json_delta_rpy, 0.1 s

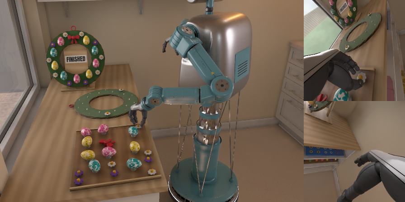R 442 -203 202, 0 0 -100, 100 0 0, 96, tips 15 -12 123, 21 106 124, 4 106 125. L 161 446 39, 8 0 -100, -99 -6 -8, 24, tips 15 -26 124, 24 -65 126, 7 -65 126. Base. Camera -621 1267 719, 58 -69 -44, -77 -64 -1

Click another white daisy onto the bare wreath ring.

{"left": {"position": {"x": -0.1, "y": 0.1, "z": -2.3}, "grip": 0.16, "thumb": {"thumb_x": 0.0, "thumb_y": -1.1, "thumb_z": 0.0}, "index": {"index_x": 0.0, "index_y": 1.9, "index_z": 0.0}, "middle": {"middle_x": 0.0, "middle_y": 1.9, "middle_z": 0.0}}}
